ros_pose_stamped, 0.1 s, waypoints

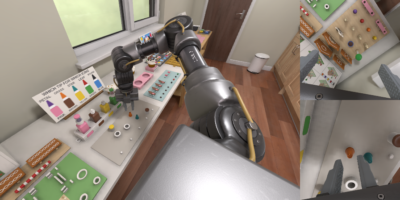R 486 -377 63, 0 0 -100, -72 -69 0, 27. L 421 320 333, 0 0 -100, -72 69 1, 110. Base. Camera 102 -67 553, 45 -59 -67, -79 -61 0
right_pose: {position: {x: 0.4862, y: -0.3774, z: 0.0629}, orientation: {x: -0.919, y: 0.394, z: -0.001, w: 0.001}}
right_gripper: {position: 0.0271}
left_pose: {position: {x: 0.4214, y: 0.3203, z: 0.3325}, orientation: {x: 0.394, y: -0.919, z: -0.002, w: 0.002}}
left_gripper: {position: 0.1100}
base: {forward: 0.0000, left: 0.0000, turn_left: 0.000}

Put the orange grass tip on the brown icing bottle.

right_pose: {position: {x: 0.4862, y: -0.3774, z: 0.0279}, orientation: {x: -0.918, y: 0.397, z: 0.000, w: 0.001}}
left_pose: {position: {x: 0.4216, y: 0.3204, z: 0.3317}, orientation: {x: 0.392, y: -0.920, z: -0.003, w: 0.000}}
